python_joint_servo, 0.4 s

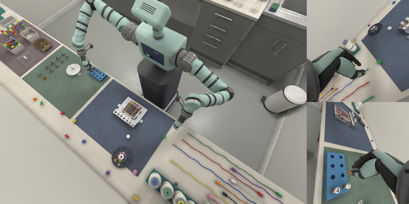R joints 23 115 -41 111 155 -39 -52, 394 -422 102, 0 0 -100, 70 71 0, 6, tips 13 30 105, 20 45 105, 5 50 107. L joints 4 78 25 128 102 -104 70, 402 398 191, 0 0 -100, -100 -9 0, 7, tips 13 -25 104, 13 -53 106, 6 -37 62. Torso joints 239. Base. Camera 629 411 1012, -30 -24 -92, -59 81 -2
right.servo_j([0.393, 2.012, -0.709, 1.937, 2.708, -0.680, -0.907])
right.gripper.move(0.006)
right.move_thumb(0.013, 0.030, 0.105)
right.move_index(0.020, 0.045, 0.105)
right.move_middle(0.005, 0.050, 0.107)
left.servo_j([0.072, 1.355, 0.445, 2.242, 1.784, -1.808, 1.226])
left.gripper.move(0.007)
left.move_thumb(0.013, -0.025, 0.104)
left.move_index(0.013, -0.053, 0.106)
left.move_middle(0.006, -0.037, 0.062)
torso.move(0.239)
base.move(0.000, 0.000, 0.000)

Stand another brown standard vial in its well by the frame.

right.servo_j([0.399, 2.022, -0.706, 1.937, 2.722, -0.693, -0.903])
right.gripper.move(0.000)
right.move_thumb(0.012, 0.035, 0.104)
right.move_index(0.019, 0.044, 0.104)
right.move_middle(0.005, 0.045, 0.105)
left.move_index(0.012, -0.053, 0.105)
left.move_middle(0.006, -0.037, 0.063)
